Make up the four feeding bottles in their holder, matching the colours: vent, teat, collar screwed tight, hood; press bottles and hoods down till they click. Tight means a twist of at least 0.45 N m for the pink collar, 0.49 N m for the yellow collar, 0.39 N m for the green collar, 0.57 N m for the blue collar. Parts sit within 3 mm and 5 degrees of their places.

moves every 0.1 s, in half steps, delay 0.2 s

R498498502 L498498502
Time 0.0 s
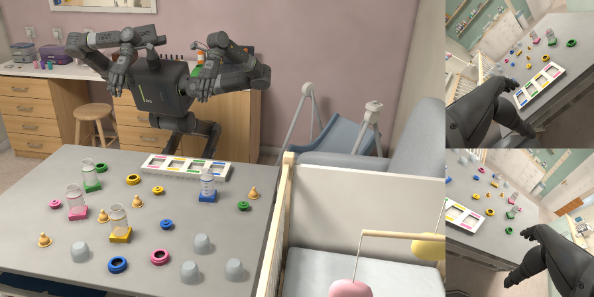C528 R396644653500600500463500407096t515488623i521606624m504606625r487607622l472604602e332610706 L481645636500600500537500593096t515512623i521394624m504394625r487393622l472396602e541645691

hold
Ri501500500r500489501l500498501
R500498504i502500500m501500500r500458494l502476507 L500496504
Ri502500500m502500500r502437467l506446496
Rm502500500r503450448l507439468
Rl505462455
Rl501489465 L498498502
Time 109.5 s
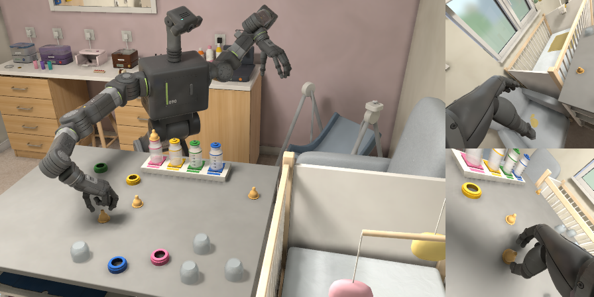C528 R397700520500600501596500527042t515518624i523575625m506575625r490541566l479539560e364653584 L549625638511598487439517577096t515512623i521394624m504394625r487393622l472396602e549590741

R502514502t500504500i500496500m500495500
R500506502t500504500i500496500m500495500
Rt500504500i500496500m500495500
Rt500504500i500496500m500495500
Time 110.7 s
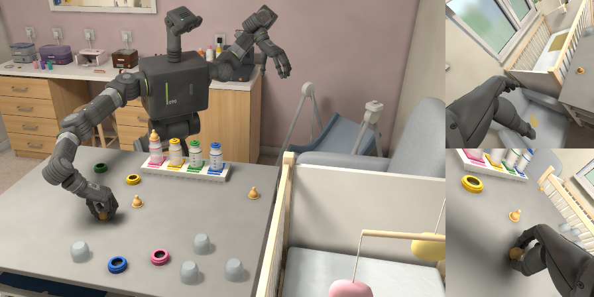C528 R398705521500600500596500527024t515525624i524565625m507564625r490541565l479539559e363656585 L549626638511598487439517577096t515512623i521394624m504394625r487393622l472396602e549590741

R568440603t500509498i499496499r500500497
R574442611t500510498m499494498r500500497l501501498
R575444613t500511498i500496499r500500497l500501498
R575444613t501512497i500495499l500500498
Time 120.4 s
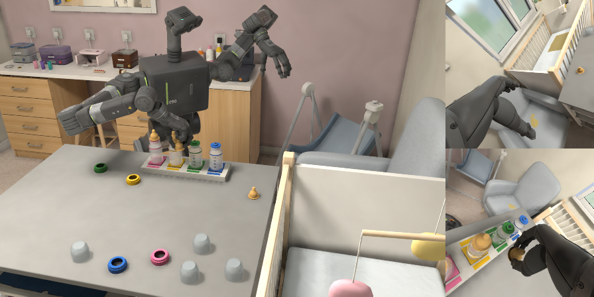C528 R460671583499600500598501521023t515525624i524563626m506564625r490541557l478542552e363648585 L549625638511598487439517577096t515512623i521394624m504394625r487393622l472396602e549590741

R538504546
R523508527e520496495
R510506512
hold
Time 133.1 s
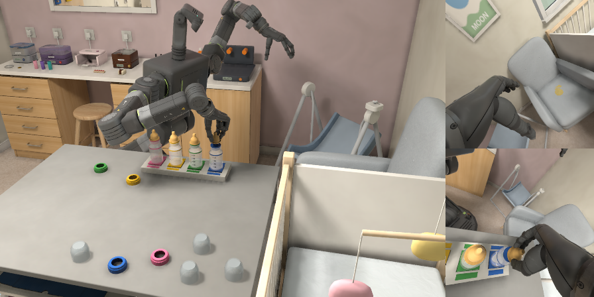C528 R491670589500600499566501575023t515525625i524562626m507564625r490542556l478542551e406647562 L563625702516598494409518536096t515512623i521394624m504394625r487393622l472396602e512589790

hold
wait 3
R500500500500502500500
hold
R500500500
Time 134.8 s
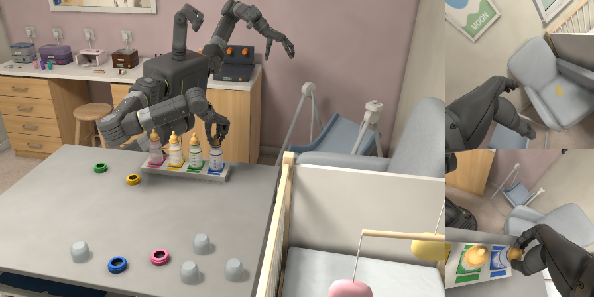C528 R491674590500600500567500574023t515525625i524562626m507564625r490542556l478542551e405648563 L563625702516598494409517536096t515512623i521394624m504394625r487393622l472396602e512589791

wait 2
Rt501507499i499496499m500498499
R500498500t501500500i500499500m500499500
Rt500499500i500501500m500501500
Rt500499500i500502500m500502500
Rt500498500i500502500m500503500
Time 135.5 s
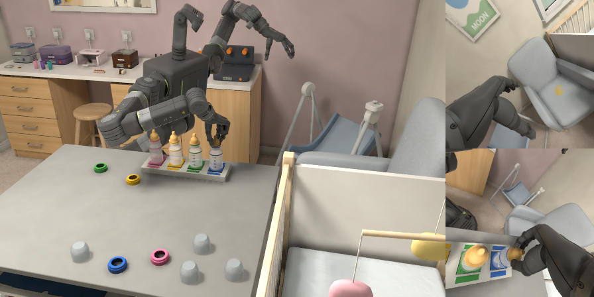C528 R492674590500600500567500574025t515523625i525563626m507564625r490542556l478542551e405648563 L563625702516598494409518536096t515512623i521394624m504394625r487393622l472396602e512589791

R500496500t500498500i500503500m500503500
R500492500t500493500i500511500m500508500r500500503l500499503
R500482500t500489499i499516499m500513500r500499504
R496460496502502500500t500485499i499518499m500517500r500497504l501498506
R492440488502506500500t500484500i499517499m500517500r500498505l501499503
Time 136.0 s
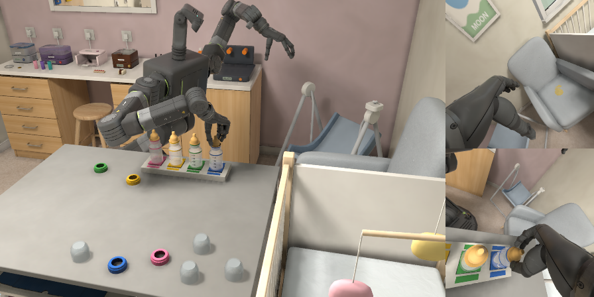C528 R492673590500600500567500574038t515518625i525571626m507571625r490542558l478541552e405648563 L563625702516598494409518536096t515512623i521394624m504394625r487393622l472396602e512589791

R479434465500520500500t500490500i500511500r500499505
R466446441500534500500t500496500l500500502
R449474414500548500500
R440504397500556500500r500500502
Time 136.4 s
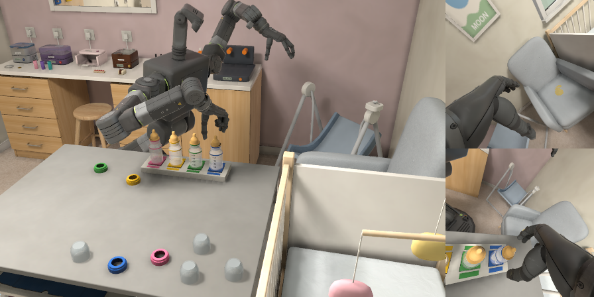C528 R489663585500600500573500568073t515502624i524590625m507590625r490540564l479540556e405645563 L563626702516598494408517536096t515512623i521394624m504394625r487393622l472396602e512589791

R435524385500562500500l500500502
R435534385498562500500
R435540385498564502500
R437538385498564500500
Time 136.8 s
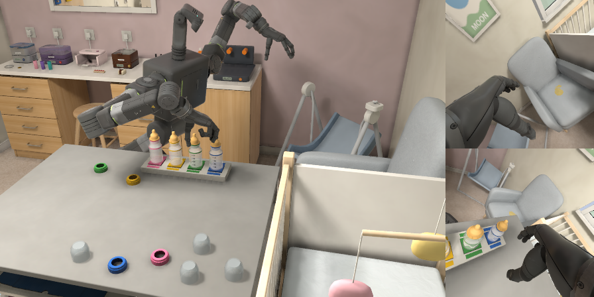C528 R477664564500600501594499534074t515502624i524591626m507591625r490540566l478540559e388643568 L563625702516598494409518536096t515512623i521394624m504394625r487393622l472396602e512589791

R437538385500564500500e451488530
R437540385500564500500e463494525
R437540385498564500500
R437538383498564500500
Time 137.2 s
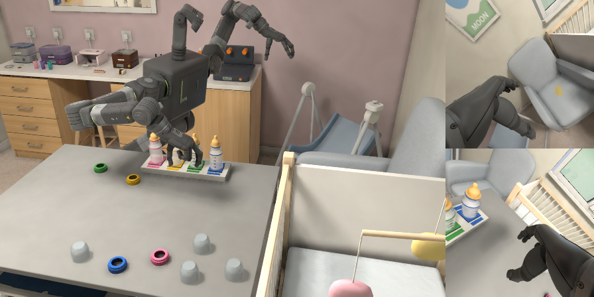C528 R464672541500600501599500490074t515502624i524591626m507591625r490540566l478540559e374640575 L563625702516598494409518536096t515512623i521394624m504394625r487393622l472396602e512589791

R437538385498562502500
R440538388498562502500
R440538388498562500500l501499500
R441540386500564500500
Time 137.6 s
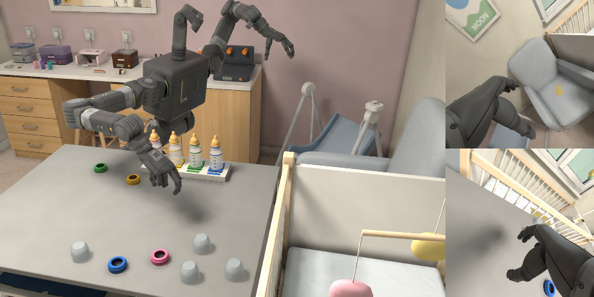C528 R450680517500600500585500447074t515502624i524591626m507591625r490540566l478540559e370639578 L562625702517598494409518536096t515512623i521394624m504394625r487393622l472396602e512589791

R439540385500564500500
R440538388498564502500
R440538388498564502500
R442538388498562502500
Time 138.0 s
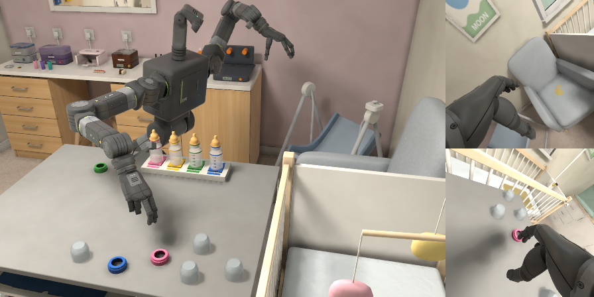C528 R437689493501600501554500416074t515502624i524591626m507591625r490540566l479539559e374640575 L563625701517598494409518536096t515512623i521394624m504394625r487393622l472396602e512589791

R448536396498558500500
R458530412498548500500e588526464
R470520439500534502500
R485508463498520502500
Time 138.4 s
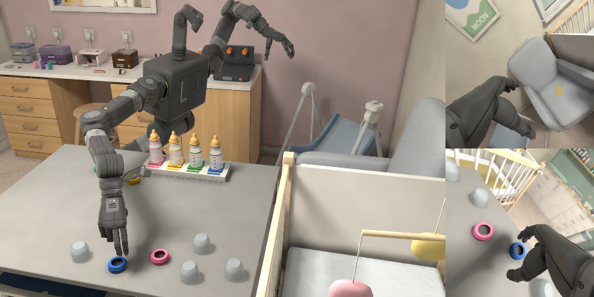C528 R425696471501600500514500401074t515502624i524591626m507591625r490540566l479539559e387647568 L563625701517598494409518536096t515512623i521394624m504394625r487393622l472396602e512590791

R499502486498510502500
hold
R504498502500500500500
hold
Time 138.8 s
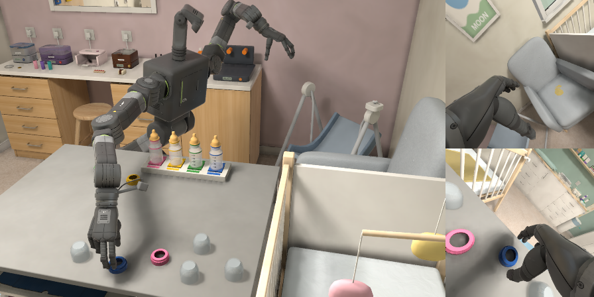C528 R421699464500600500501500400074t515502624i524591626m507591625r490540566l479539559e399649564 L563625701516598494409518536096t515512623i521394624m504394625r487393622l472396602e512590791

R502498502
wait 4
R502496504
hold
hold
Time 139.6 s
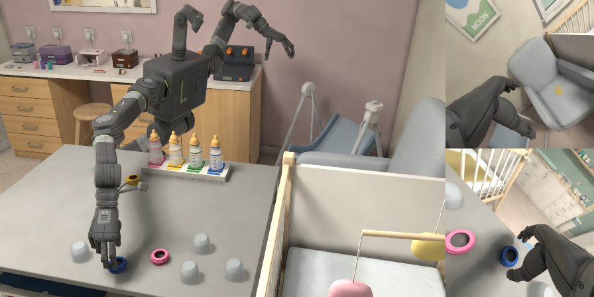C528 R421699464500600500501500400074t515502624i524591626m507591625r490540566l479539559e399649564 L563625701516598494409518536096t515512623i521394624m504394625r487393622l472396602e512590791

R500496502
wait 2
R500508502t500506500i500496500m500495500
R500518502
R500530502i500496500m500495500
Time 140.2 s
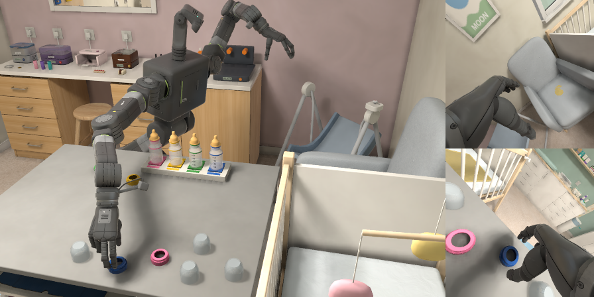C528 R421698464500600500501500400074t515502624i524591626m507591625r490540566l479539559e399649564 L563625701516598494409518536096t515512623i521394624m504394625r487393622l472396602e512590791

R502536502t500505500i500496500m500495500
R502532502t500505500i500495500m500495500
R502524502t500505500i500495500m500495500
R500512502t500504500i500495500m500495500
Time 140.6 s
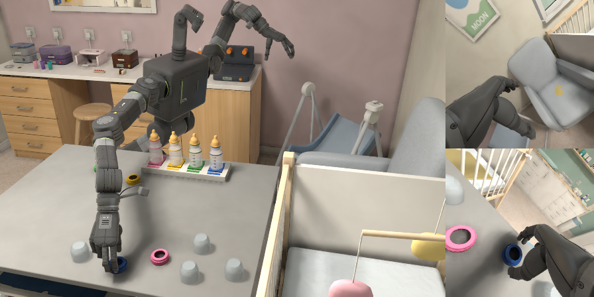C528 R421704464500600500501500400062t515508624i524586626m507585625r490540566l479539559e399651564 L563625701516598494409518536096t515512623i521394624m504394625r487393622l472396602e512590791

Rt500504500i500495500m500495500
R500498502t500504500i500495500m500495500
Rt500499500i500495500m499500500
Rt500501500i500499500m500499500
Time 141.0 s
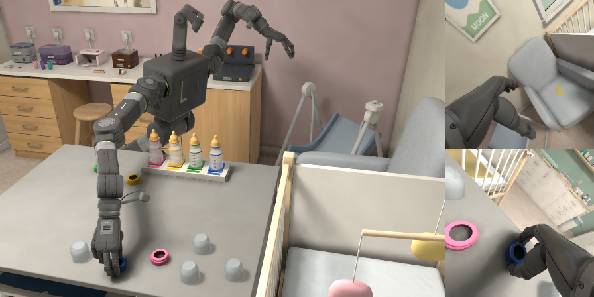C528 R421708464500600500501500400051t515513624i524580626m507579625r490540566l479539559e400652564 L563625701516598494409518536096t515512623i521394624m504394625r487393622l472396602e512590791

Rt500510499i500497499m500495498r500501499
R502492502t501520498i499493499m500491498r500500497l500500498
R504484508500494500500t502525495i499489498m499488497l501500497
R513466523500482500500r500500497
R522452543500466500500t502524495i499487498m500487497r500500497l501501497
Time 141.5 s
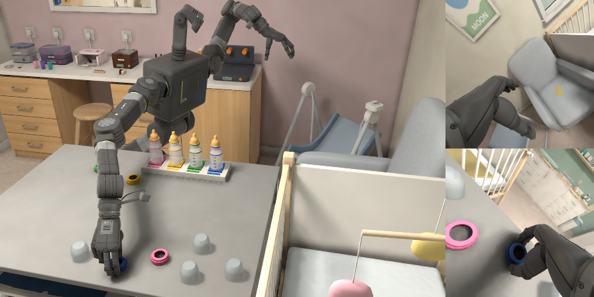C528 R422708464500600500501500400048t515514624i524577625m506577625r490540565l479539559e400652564 L563625701516598494409518536096t515512623i521394624m504394625r487393622l472396602e512590791

R539440572500444500500r500500497
R550438594500426500500r500500497l500500498
R560442608500414500500r500500497l500500498
R563446615500408498500
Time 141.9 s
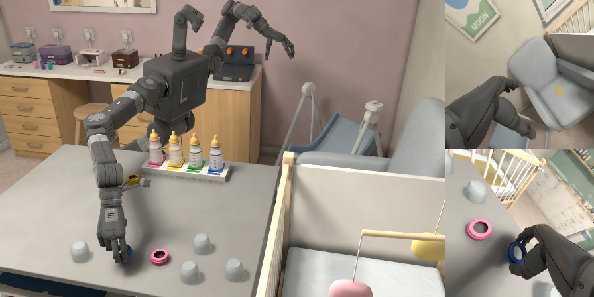C528 R426700472500600500524500403046t515516624i524577625m506577625r491540561l480540555e389648568 L563625701516598494409517536096t515512623i521394624m504394625r487393622l472396602e512590791

R567450619502406498500r499501498l500501498
R567450619502404498500
R567452617502404500500
R567452617502404500500r500501499l500501499
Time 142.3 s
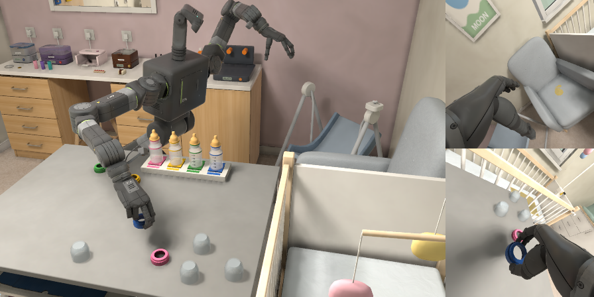C528 R438689495500600499576500435046t515516624i524577625m506577625r491540558l479540553e376641574 L563625702516598494409518536096t515512623i521394624m504394625r487393622l472396602e512590791

R569452619502404498500
R569452619502404498500
R567452619502404500500r500501499l500501499
R567452619502404500500e559516466
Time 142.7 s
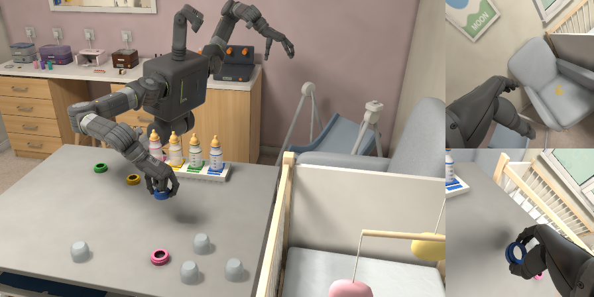C528 R451680518500600499600500495046t515516624i524577625m506577625r490541557l479541552e377641574 L563625702517598494409518536096t515512623i521394624m504394625r487393622l472396602e512589790

R567452617502404500500e571514467
R569450617502404500500
R569452619502404500500
R567452617502406500500
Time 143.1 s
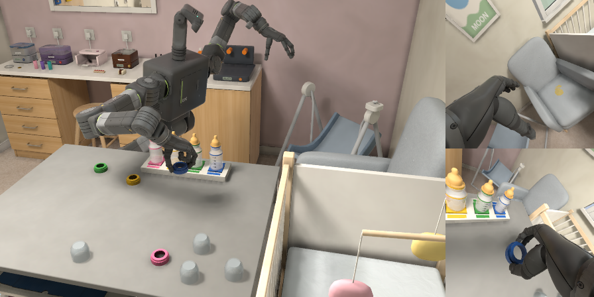C528 R464671542500600499581500558046t515516624i524577625m506577625r490542556l478542551e387644568 L563625701517598494409518536096t515512623i521394624m504394625r487393622l472396602e512589790

R567454619502404500500e621502477
R567458619500406500500e625488485
R562476611500412500500e612470495
R558500604500418500500e596462502
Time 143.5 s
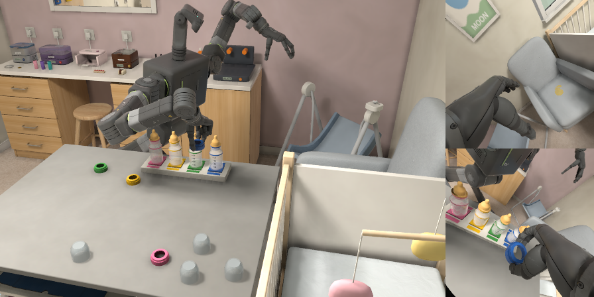C528 R478662566500600500527500596046t515516624i524577625m506577625r490542556l478542551e409646562 L563625701516598494409518536096t515512623i521394624m504394625r487393622l472396602e512589790

R543530582502436502500e572474505
R530552557502454500500e546490504
R515550531502476500500e522502503
R506534512500490500500
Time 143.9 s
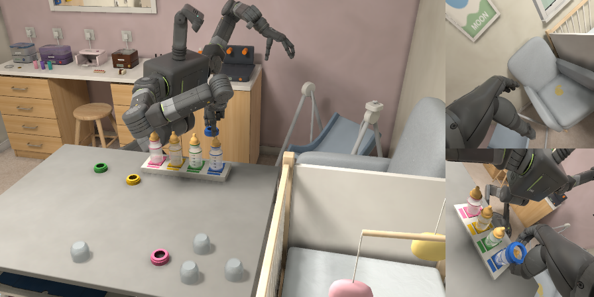C528 R489661586500600499471501596046t515516624i524577625m506577625r490542556l478542551e429640562 L563626702516598494408517536096t515512623i521394624m504394625r487393622l472396602e512589790

R500514504
R498506500
hold
hold
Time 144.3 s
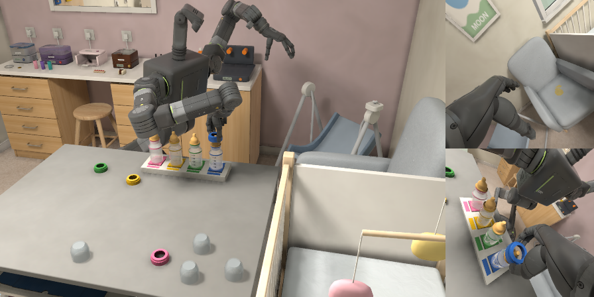C528 R491669590499600500460500592046t515516624i524577625m506577625r490542556l478542551e432640562 L563626702516598494408517536096t515512623i521394624m504394625r487393622l472396602e512589790

hold
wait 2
R496498500
hold
hold
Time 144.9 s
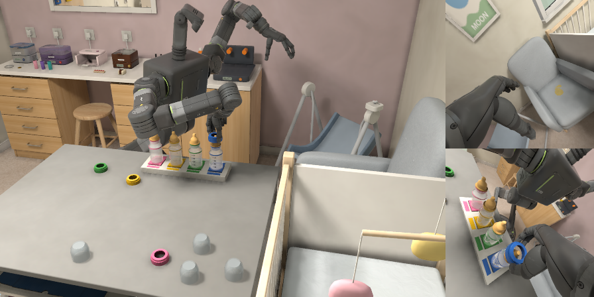C528 R491670590500600500461500592046t515516624i524577625m506577625r490542556l478542551e432641562 L563626702516598494408517536096t515512623i521394624m504394625r487393622l472396602e512589790

hold
R500506502500500498500t503528493i497485497m500485496r499501499
R500512502t503529493
R500522502
R500528500i498484497
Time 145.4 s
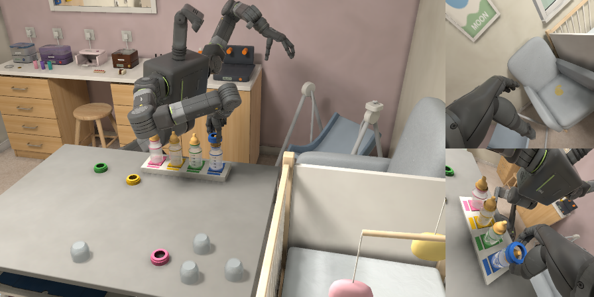C528 R491670590500600500461500592046t516516624i524577625m506577625r490542556l478542551e432641562 L563626702516598494408517536096t515512623i521394624m504394625r487393622l472396602e512589790

R498536500
R498536500
R498524500
R498516496500500500500
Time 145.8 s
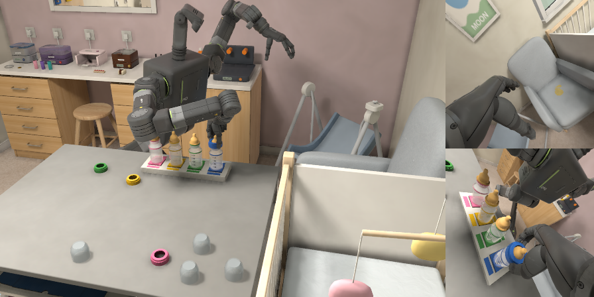C528 R491677590500600500461500592046t516516624i523577625m506577625r489543556l478542551e431643562 L563626702516598494408517536096t515512623i521394624m504394625r487393622l472396602e512589790

hold
hold
R498520496500522502500t502531492i499484497m500484495
R498524496500548502500t502533491m500483495
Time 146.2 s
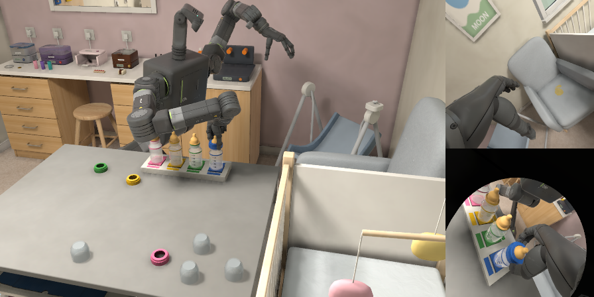C528 R491677590501600500461500592046t515516624i523576625m506576625r489543556l478542551e431644562 L563626702516598494408518536096t515512623i521394624m504394625r487393622l472396602e512589791

R498526494500578500500e426502495
R498524494500600500500i498484497e404498498
R498524494500612502500e396500504
R498524492502614502500e393500512
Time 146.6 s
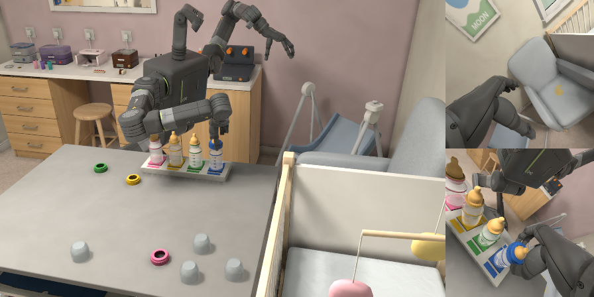C528 R491678590501600500498500600045t513516624i525576625m507576625r489543556l478542551e423644561 L563626702516598494409518536096t515512623i521394624m504394625r487393622l472396602e512589790

R496526492502614500500
R496526494500614500500
R496526494500610502500
R496526494502604502500
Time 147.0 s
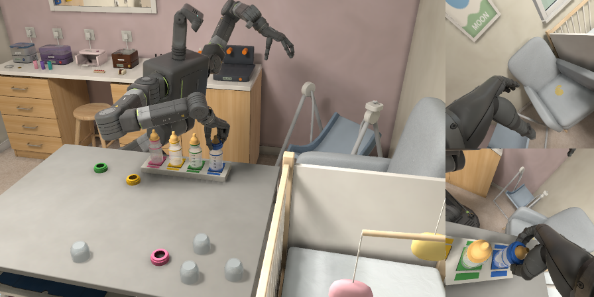C528 R491678590502600499569499572045t513516624i525576625m507577625r489543556l478542551e403643563 L563625702516598494409518536096t515512623i521394624m504394625r487393622l472396602e512589791

R494526494502600502500
R494526496502598502500
R494526496502596504500
R492526496502600504500e543494488
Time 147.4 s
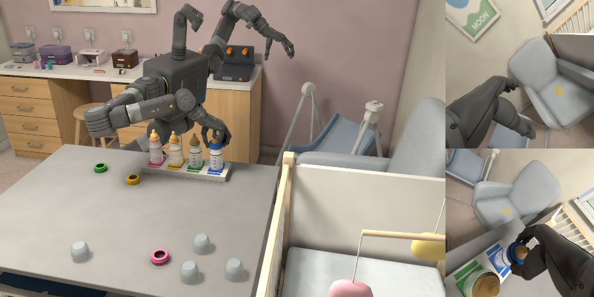C528 R491678590502600499600499509045t513517624i525576625m507577625r489543556l478542551e393642566 L563626702516598494408518536096t515512623i521394624m504394625r487393622l472396602e512589790

R492526496502604504500
R492524498502610502500
R492524498502614504500
R494524498502614504500e635484489
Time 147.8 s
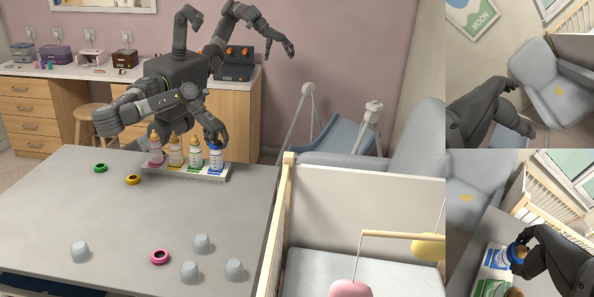C528 R491678590501600499582499443045t514517624i525577625m507577625r489543556l478542551e400641564 L563626702516598494409518536096t515512623i521394624m504394625r487393622l472396602e512589790

R494524500502614504500e630454503
R494524500502614506500e615422517
R494522500502614506500e601412528
R494522500502614506500e583412535 Le500500500
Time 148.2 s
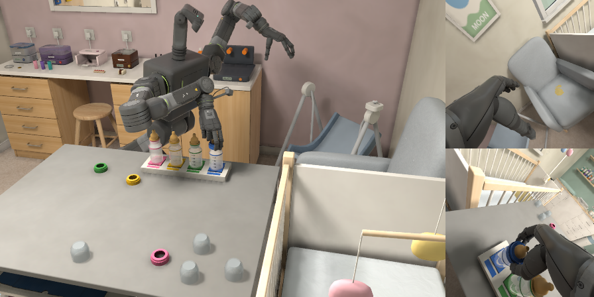C528 R491678590502600500517500401045t514517624i525577625m507577625r489543556l478542551e425636561 L563626702516598494409518536096t515512623i521394624m504394625r487393622l472396602e512589790

R494522500502610504500e566416541
R494520500502592504500e549436536
R494520498502568502500e531452529
R494520498502536502500e517474517
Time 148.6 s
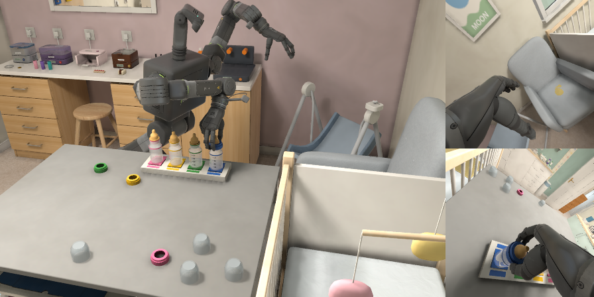C528 R491678590501600500444500417045t514516624i525577625m507577624r489543556l478542551e441616568 L563626702516598494408518536096t515512623i521394624m504394625r487393622l472396602e512589790

R494520498502514502500
R494520500
hold
Rt503532492i497485497m499484496
